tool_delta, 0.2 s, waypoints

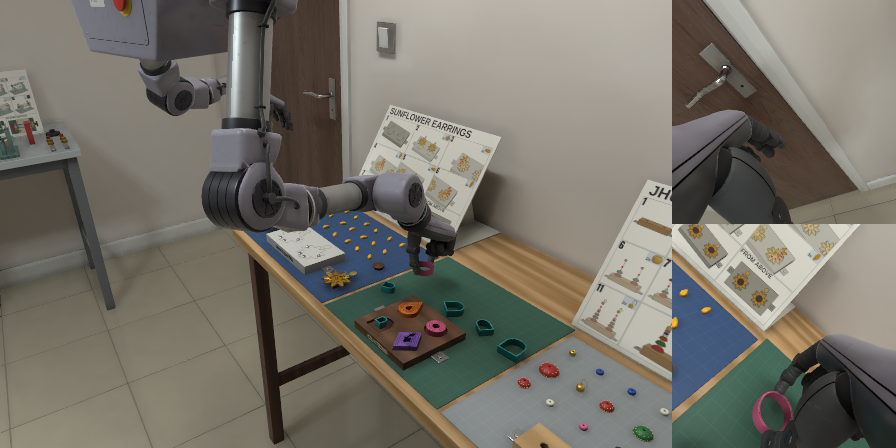R 175 552 926, 1 100 0, 76 0 65, 22, tips 15 21 124, 23 73 125, 5 44 70, -11 40 62, -27 38 56. L -209 455 1644, 0 100 0, -67 0 -74, 96, tips 15 12 123, 26 -105 124, 5 -106 125, -16 -106 122, -40 -102 103. Base. Camera 614, -1 44 90, 100 3 0

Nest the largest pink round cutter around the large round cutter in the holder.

R455461500500501470485t501504499i500497500m500500501r500500501l500500500 L500500500500500500500 B500500500
